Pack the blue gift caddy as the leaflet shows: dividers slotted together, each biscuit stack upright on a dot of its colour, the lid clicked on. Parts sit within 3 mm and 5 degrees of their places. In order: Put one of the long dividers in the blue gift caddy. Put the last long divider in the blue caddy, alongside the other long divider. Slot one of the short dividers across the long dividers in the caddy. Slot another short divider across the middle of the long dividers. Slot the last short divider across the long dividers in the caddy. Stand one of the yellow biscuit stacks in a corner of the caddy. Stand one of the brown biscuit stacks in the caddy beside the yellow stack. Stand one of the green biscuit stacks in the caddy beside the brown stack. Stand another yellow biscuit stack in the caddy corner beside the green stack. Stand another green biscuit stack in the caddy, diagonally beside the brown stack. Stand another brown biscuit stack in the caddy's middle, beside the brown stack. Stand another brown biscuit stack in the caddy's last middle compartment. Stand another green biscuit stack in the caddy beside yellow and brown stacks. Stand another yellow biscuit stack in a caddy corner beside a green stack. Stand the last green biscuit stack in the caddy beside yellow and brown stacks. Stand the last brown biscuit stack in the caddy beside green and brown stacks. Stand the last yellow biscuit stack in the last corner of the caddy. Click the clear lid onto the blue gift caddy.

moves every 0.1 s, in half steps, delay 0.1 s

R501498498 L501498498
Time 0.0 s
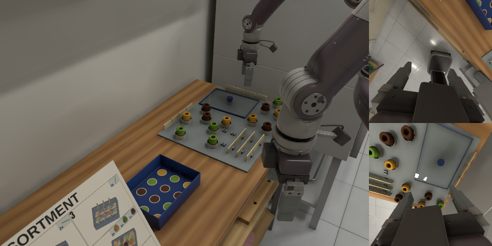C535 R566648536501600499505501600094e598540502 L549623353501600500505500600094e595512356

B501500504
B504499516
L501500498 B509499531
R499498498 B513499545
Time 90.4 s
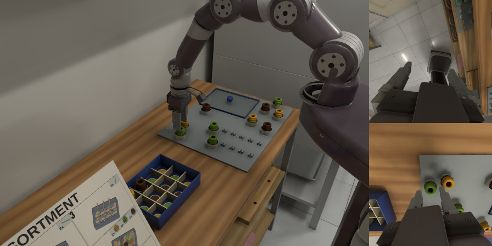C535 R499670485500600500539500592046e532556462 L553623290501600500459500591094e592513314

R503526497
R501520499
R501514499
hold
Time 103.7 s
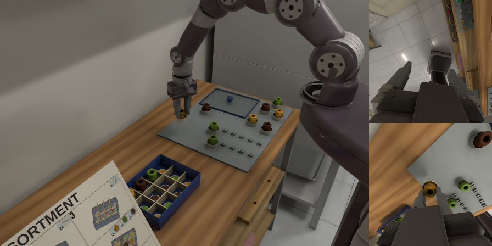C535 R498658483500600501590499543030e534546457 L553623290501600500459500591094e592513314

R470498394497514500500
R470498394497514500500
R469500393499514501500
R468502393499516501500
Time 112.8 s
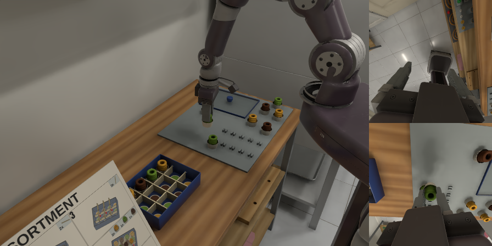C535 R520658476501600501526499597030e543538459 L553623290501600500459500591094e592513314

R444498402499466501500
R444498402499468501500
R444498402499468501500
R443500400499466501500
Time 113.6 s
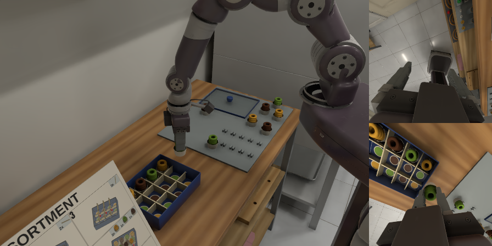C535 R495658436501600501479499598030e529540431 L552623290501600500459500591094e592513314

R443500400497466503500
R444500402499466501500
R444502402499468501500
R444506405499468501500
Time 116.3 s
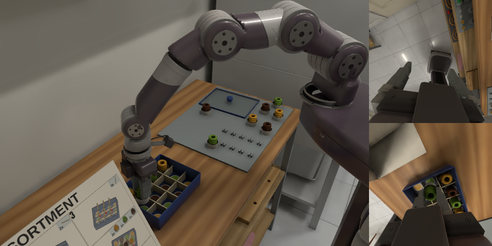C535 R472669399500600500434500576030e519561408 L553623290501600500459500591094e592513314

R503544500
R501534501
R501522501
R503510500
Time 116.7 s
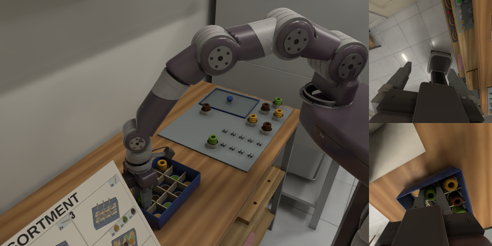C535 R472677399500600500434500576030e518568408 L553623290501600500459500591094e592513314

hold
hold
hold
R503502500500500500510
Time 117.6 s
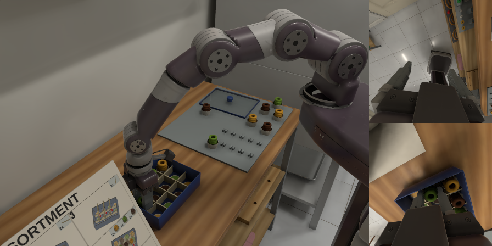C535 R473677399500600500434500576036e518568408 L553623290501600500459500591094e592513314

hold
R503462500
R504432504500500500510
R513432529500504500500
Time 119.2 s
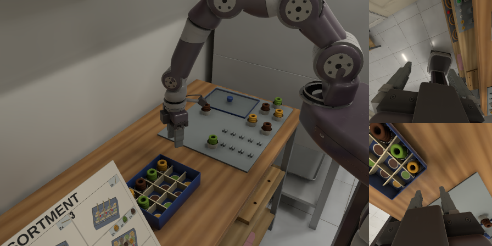C535 R496664457500600499458501591046e528547443 L553623290501600500459500591094e592513314

R547498606503514500500
R546498605501516499500
R546498605501516499500
R546498608501514499500
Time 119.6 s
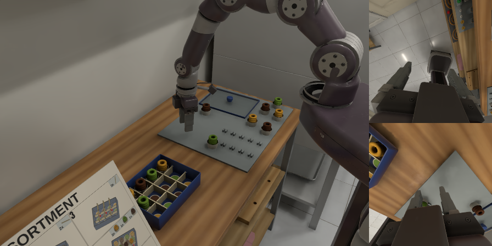C535 R506664481500600499470501595046e536548461 L553623290501600500459500591094e592513314

R546498608503514500500
R547498606503516500500
R546498605501516499500
R546500605501514499500
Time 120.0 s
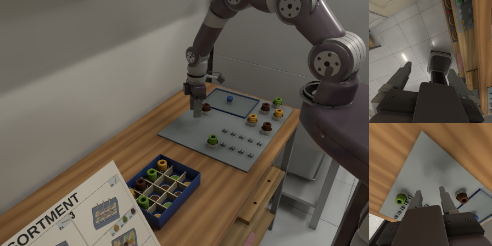C535 R514664501500600499479500598046e542550471 L553623290501600500459500591094e592513314

R544504603503514500500
R540510593503516500500
R534514578501516499500
R525514556501512499500
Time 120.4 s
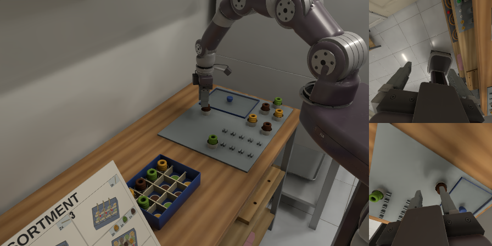C535 R522666521500600499490501599046e549556482 L553623290501600500459500591094e592513314

R517512536503508500500
R511506517
R505500506501502501500
hold
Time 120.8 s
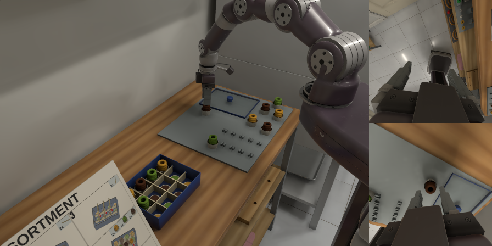C535 R525668528500600500494500600046e551562486 L553623290501600500459500591094e592513314

hold
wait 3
R500498497
hold
hold
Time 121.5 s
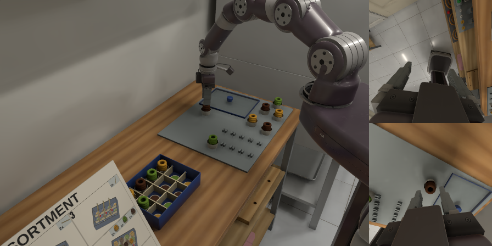C535 R525668528500600500495500600046e551562486 L553623290501600500459500591094e592513314

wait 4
R504508499
R504520499
R504526499
R503526500
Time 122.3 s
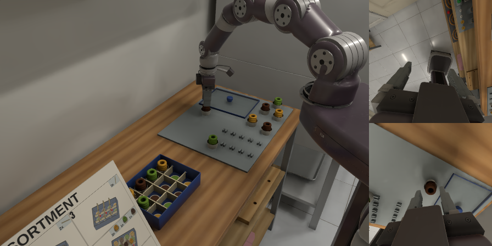C535 R525671528500600500495500600046e551565487 L553623290501600500459500591094e592513314

R503520497
R501512499
hold
R503500500
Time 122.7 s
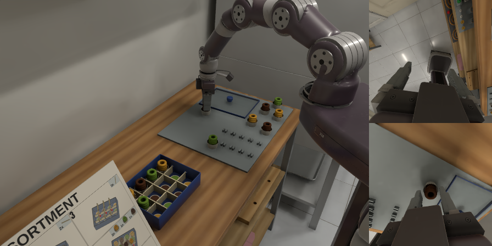C535 R525676527500600500495500600046e551568487 L553623290501600500459500591094e592513314

hold
R501498499500500500480
hold
hold
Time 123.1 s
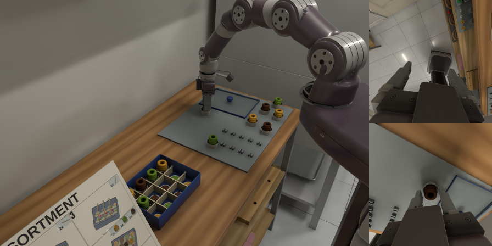C535 R525676528500600500495500600031e551568487 L553623290501600500459500591094e592513314

hold
hold
R503498500500500500494
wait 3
R501484499
R501468499
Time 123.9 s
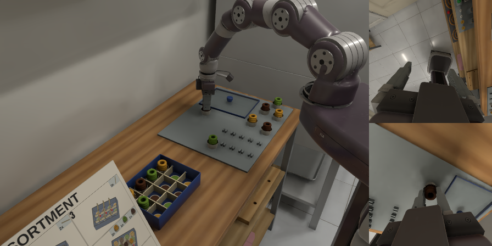C535 R525675528500600500495500600030e551567487 L553623290501600500459500591094e592513314

R501454499
R500448494
R495440477
R486438456
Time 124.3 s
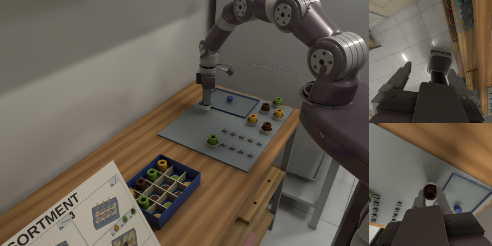C535 R525666527500600500495500600030e551558485 L553623290501600500459500591094e592513314

R474454425
R465474404500498500500
R462490391
R460496390497498500500
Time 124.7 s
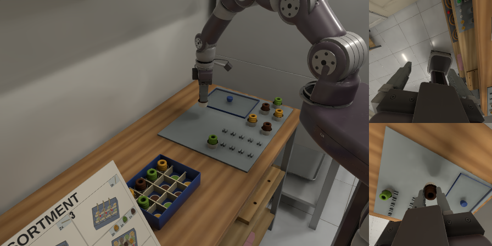C535 R519658511500600501494499600030e547547474 L553623290501600500459500591094e592513314

R460500390
R461500391497498500500
R462498388
R462498388499498501500
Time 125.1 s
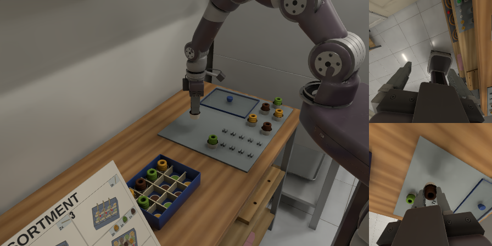C535 R510658488500600501493499600030e539543462 L552623290501600500459500591094e592513314

R460498390
R460498390
R462498388497498500500
R460500390
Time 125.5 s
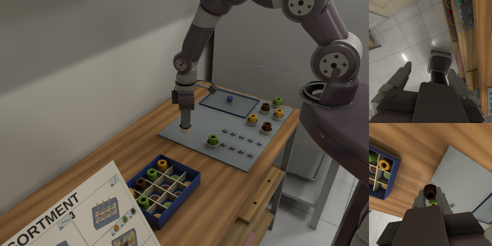C535 R502658469500600501493499600030e534541452 L552623290501600500459500591094e592513314

R460500390
R460498390499498501500
R460498390
R462500388
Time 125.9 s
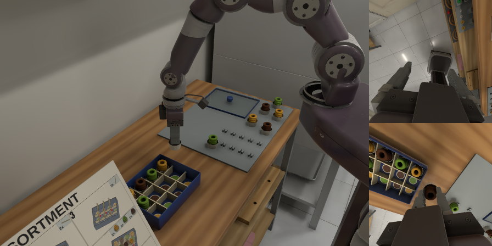C535 R493658446500600501491499600030e529542437 L552623290501600500459500591094e592513314

R460502390
R463504393497498500500
R467510405
R472516420497498503500
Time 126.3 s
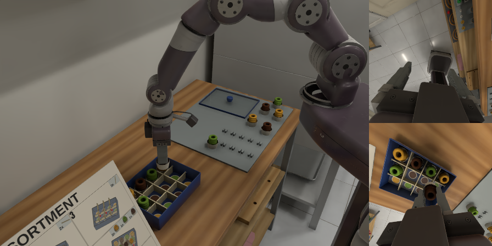C535 R485659424501600501491499600030e525545423 L553623290501600500459500591094e592513314

R481518441
R487516463499498501500
R494508481
hold
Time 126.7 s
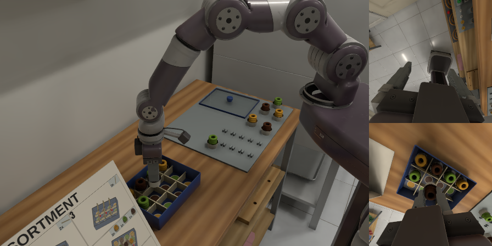C535 R480663410500600500489500599030e523551415 L553623290501600500459500591094e592513314

hold
hold
R503500500
hold
hold
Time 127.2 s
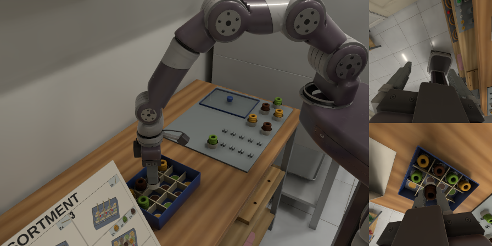C535 R480663410500600500489500599030e523551415 L553623290501600500459500591094e592513314

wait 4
R501498501
hold
hold
hold
R503504500
R504514499
R504530499
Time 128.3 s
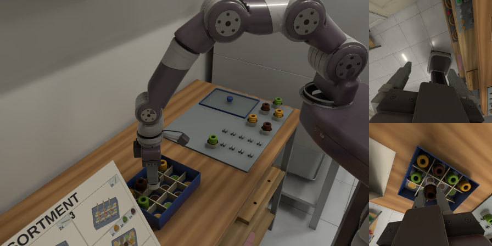C535 R480663410500600500489500599030e522551415 L553623290501600500459500591094e592513314

R501542499
R503546500
R503542500
R503532500
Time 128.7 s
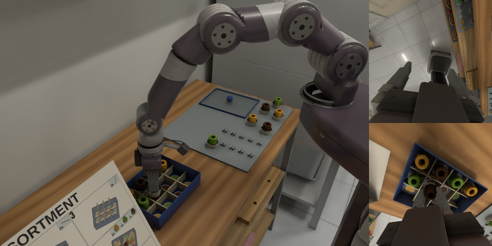C535 R480672410501600500489500599030e520558414 L553623290501600500459500591094e592513314

R503522500
R500510500
hold
R501502501
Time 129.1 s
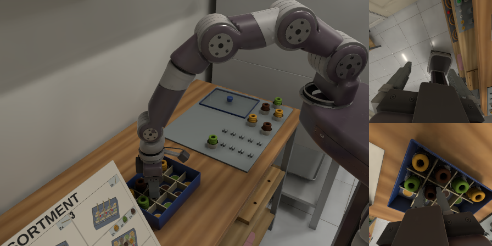C535 R480677410500600500489500599030e519563414 L553623290501600500459500591094e592513314

hold
R501502501500500500510
R501502501500500500506
hold
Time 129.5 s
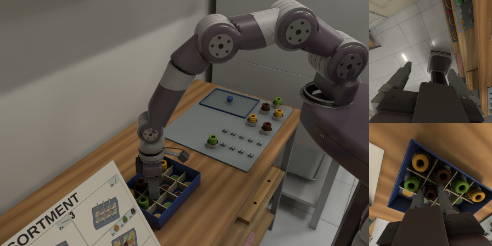C535 R480677410500600500489500599039e519563414 L553623290501600500459500591094e592513314

hold
hold
hold
hold
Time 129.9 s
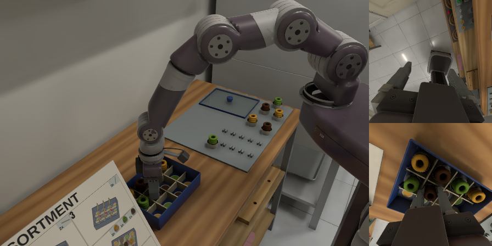C535 R480677410500600500489500599036e519563414 L553623290501600500459500591094e592513314

hold
R501466499
R506436503500500500510
R525434518500504500500
R548454537500508500500
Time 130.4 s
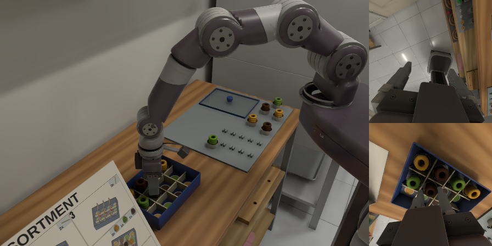C535 R480669410500600500489500599046e522554415 L552623290501600500459500591094e592513314

R567474555500510500500
R577488565500512500500
R584496570501512499500
R585498571501512499500
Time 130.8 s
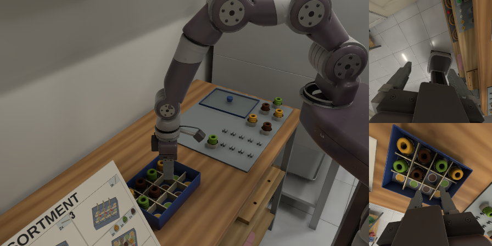C535 R494665422499600500497500600046e527545423 L553623290501600500459500591094e592513314

R585498568501512499500
R585498568501512499500
R587498570501512499500
R587498570499514499500
